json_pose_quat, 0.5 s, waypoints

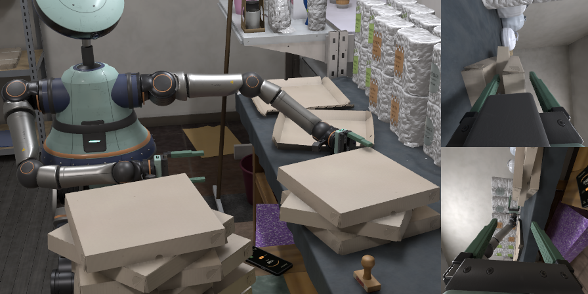R 354 322 106, 0 100 -1, 0 -1 -100, 76. L 357 838 100, 92 38 -1, 1 1 100, 66. Camera 2247 164 979, -91 11 -39, 13 99 -3
{"right": {"position": [0.354, 0.322, 0.106], "rotation": [0.705, -0.709, -0.001, 0.000], "gripper": 0.076}, "left": {"position": [0.357, 0.838, 0.100], "rotation": [0.391, 0.393, 0.592, 0.585], "gripper": 0.066}}

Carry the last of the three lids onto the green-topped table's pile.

{"left": {"position": [0.359, 0.839, 0.100], "rotation": [0.391, 0.393, 0.592, 0.586], "gripper": 0.031}}
